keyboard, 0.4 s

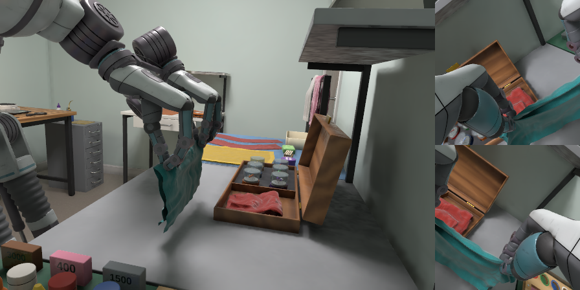R -79 146 534, 10 100 -2, 98 -10 -19, 0, tips 21 50 154, 30 67 155, 5 61 155. L -32 146 718, 10 99 -4, -96 10 28, 0, tips 21 -47 154, 31 -64 155, 6 -61 154. Camera 1096, 1 22 98, 100 -6 0

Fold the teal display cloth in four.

R> a6 f7 w2 l1 L> a6 f8 w1 l1
